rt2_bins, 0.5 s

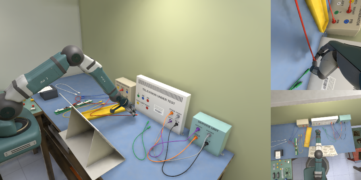R 725 -93 51, 37 -60 -71, 71 68 -20, 0, tips 18 34 106, 19 55 108, 7 44 63. Base. Camera 13 -795 720, 63 64 -43, 73 -68 5

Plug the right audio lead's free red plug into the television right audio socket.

0 137 126 139 88 160 175 255 128 128 128 128 128 128 128 128 128 128 128 128
